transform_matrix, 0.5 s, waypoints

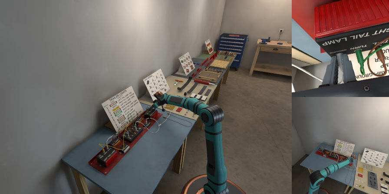R 491 -731 905, 60 -40 -69, 56 83 0, 11. Base. Camera 584 721 1859, -2 -87 -49, -100 4 -1
matrix: -0.577 0.558 0.597 0.491 0.383 0.830 -0.405 -0.731 -0.721 -0.005 -0.693 0.905; gripper: 0.011
base: 0.000 0.000 0.000

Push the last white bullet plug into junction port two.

matrix: -0.578 0.557 0.596 0.490 0.384 0.830 -0.404 -0.730 -0.720 -0.004 -0.694 0.908; gripper: 0.026
